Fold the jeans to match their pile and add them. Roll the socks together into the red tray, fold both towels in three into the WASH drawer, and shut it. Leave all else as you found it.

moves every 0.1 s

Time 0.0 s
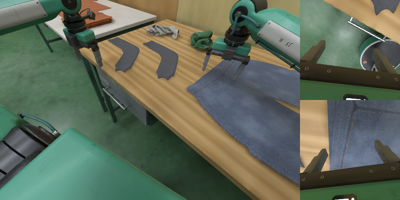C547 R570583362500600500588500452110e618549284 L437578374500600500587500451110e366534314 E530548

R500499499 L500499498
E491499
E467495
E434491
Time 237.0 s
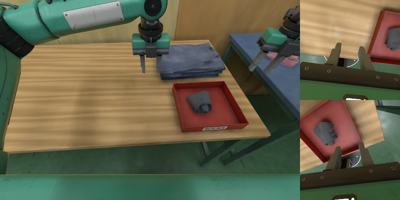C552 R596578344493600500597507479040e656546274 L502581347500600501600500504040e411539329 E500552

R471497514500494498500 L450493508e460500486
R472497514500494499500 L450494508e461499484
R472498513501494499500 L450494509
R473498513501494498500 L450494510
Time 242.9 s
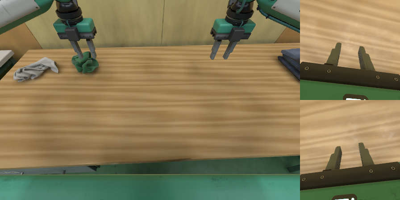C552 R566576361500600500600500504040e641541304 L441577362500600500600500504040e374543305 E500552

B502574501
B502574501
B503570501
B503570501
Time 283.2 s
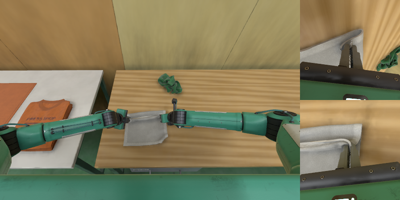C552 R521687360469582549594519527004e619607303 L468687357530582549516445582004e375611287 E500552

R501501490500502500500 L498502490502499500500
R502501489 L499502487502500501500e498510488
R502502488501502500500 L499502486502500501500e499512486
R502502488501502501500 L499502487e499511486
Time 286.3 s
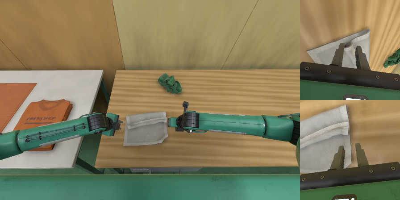C552 R532676343474589538596525508026e631601297 L458676340527588540523454586026e363606277 E500552

R509479485488512500500 L493479489490502505500
R509481486488512500500 L495481489490502505500
R508482488488513500500 L496482490490502504500
R506484489488513500500 L497484491491502504500
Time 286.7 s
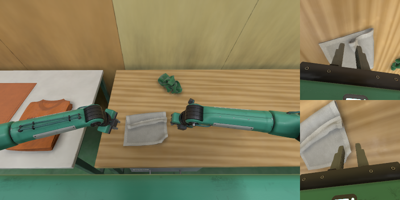C552 R535668337480594526596524486026e634597297 L456668336522594526528468591026e362599281 E500552

R504488491489511500500e499492506 L497487494491502504500
R503491494490510500500 L498491495492501504500
R501493496492508500500 L499493497494501503500
R500496496494506500500 L499496497496501502500
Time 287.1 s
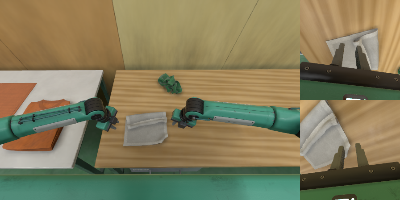C552 R536665335482597515593521471026e633594298 L455665334518597516531479593026e363597284 E500552

L500497498497501501500
R500499499499501500500
R500499499
hold
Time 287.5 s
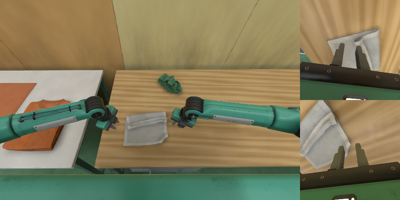C552 R536664335483598514593521468026e633594299 L455664334518598513532481593026e363597285 E500552

L500499499501500501509
L501498498501504501500
L502497497502509501500
L502496496503513501500
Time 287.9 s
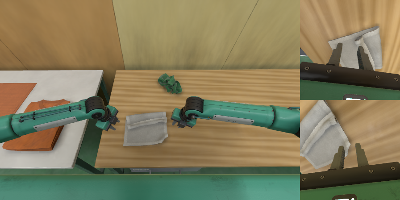C552 R536664335483598514593521468026e633594299 L456664333517597514540480589035e363596285 E500552

L503495495504516502500
L503494495504518502500
L504494495504518502500
L504494495504517502500e499492505
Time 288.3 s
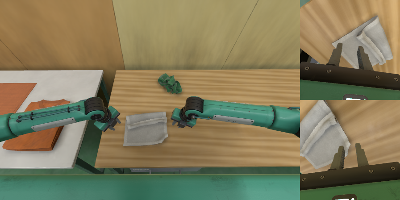C552 R536664335483598514593521468026e633594299 L457662332518597515559477577035e363595286 E500552

L504494495503518502500
L503494496503518502500
L503494495504517502500
L503494495504517501500
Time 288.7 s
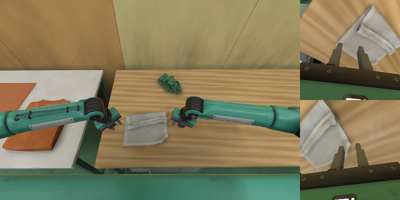C552 R536664335483598514593521468026e633594299 L458659330519597516579475555035e362592287 E500552

L503494494504518501500
L503495495504518502500
L504494495504518502500
L504494495503517502500
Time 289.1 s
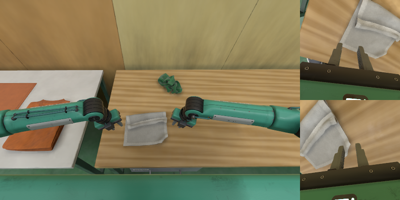C552 R536664335483598514593521468026e633594299 L460657328521596516592475531035e362590288 E500552

L504494495503517502500
L504495495504518502500
L503494494504518502500e500492505
L503494494504517502500
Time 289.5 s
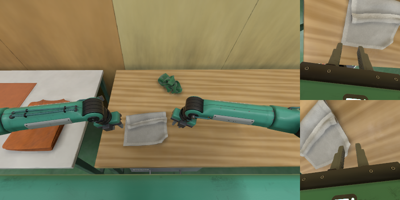C552 R536664335483598514593521468026e633594299 L461655326522596516597477505035e362588289 E500552

L503494495504518502500
L504495495503518502500
L504494495503518502500
L504494494504517502500
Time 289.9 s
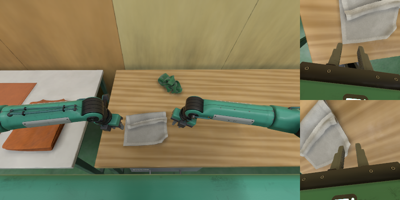C552 R536664335483598514593521468026e633594299 L463653325524596515596480479035e362585290 E500552

L503494494504517502500
L503494494504518502500
L503494495504518501500
L504494495504518501500
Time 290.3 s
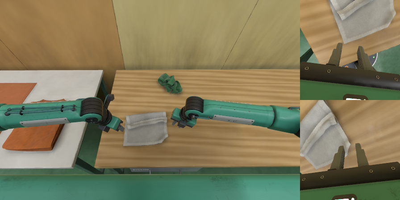C552 R536664335483598514593521468026e633594299 L464651323525596515588484456035e361583291 E500552

L504495495503517502500e502493506
L504495494503517502500e503491507
L503494495504517502500
L503494494504518502500
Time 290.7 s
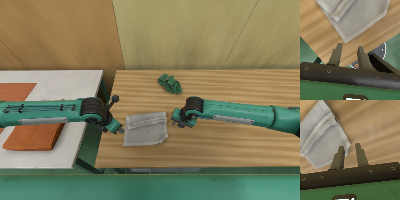C552 R536664335483598514593521468026e633594299 L465649321526596513575489435035e362581293 E500552

L503494495504518502500
L504494495504518502500
L504494494504517502500
L503494494503517502500
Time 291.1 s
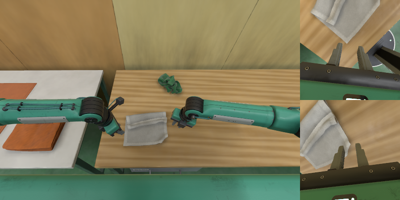C552 R536664335483598514593521468026e633594299 L467647319526596512553496415035e362579295 E500552

L503495494503518502500
L503495495504518502500
L504494495504518502500
L504494495504517502500
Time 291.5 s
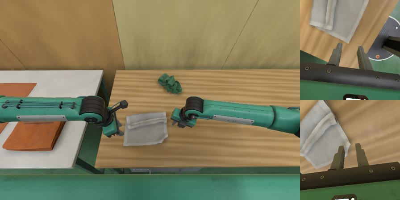C552 R536664335483598514593521468026e633594299 L468645317526596510529502404035e363577296 E500552

L503495494504517502500e503492506
L503495494503516501500
L503495495503514501500
L502496496503512501500
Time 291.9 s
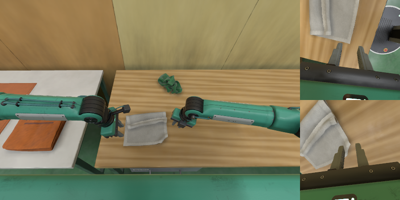C552 R536664335483598514593521468026e633594299 L469643315526596509507508401035e364574298 E500552

L501497497502509501500
L501498498501505501500
hold
hold
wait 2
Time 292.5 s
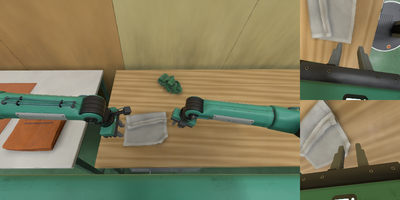C552 R536665335483598514593521468026e633594299 L470642315526596509500509400035e365573299 E500552

R498499497499501502500
R494498495498501504500
R489496491496502506500e500499501
R484495488494504508500e499498503
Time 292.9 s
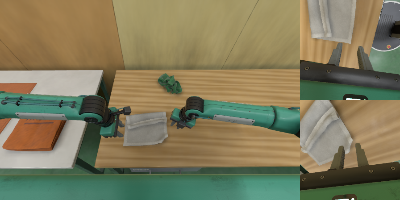C552 R533664332477597510590525465026e633594299 L470642315526596509501509400035e365573299 E500552

R480493485492505511500e500499501
R476490482490506514500e500500500
R472486480488508516500e501499500
R469481478486509518500e500499500
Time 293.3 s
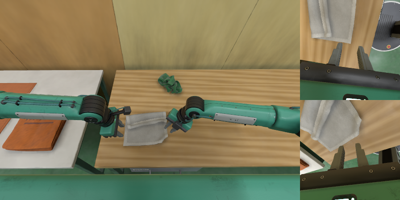C552 R523659325458591498580536452026e633594299 L470642315526596509501509400035e365573299 E500552

R467476478484511519500e500499500
R464471478481513521500e500499500
R464466481479514522500e500499500
R464460484477516522500e501499500
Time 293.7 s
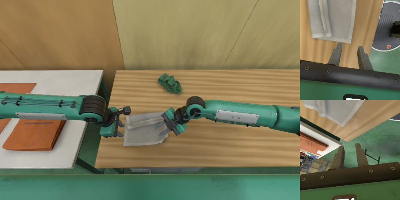C552 R508646316432572485556538427026e634593299 L470642315526596509501509400035e365573299 E500552

R465454487474519523500e501499500
R468451493472520523500e501499500
R472448500469522523500e501499499
R476447507467523522500e501500499
